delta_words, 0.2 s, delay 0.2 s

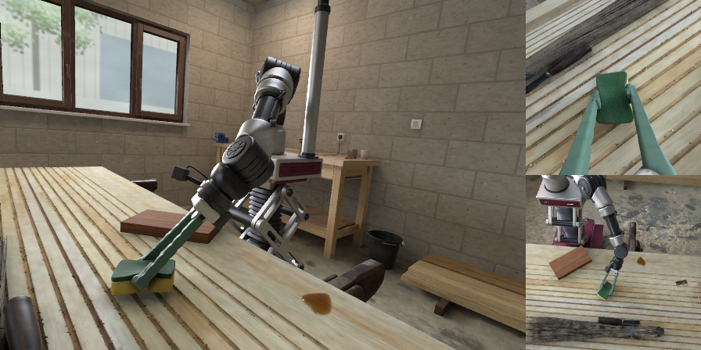R -183 250 462, -62 75 -22, -32 1 95, 48. Camera 1037, 1 14 99, 100 -9 0

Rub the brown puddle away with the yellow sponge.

R right 50 up 43 ccw 4 close 1
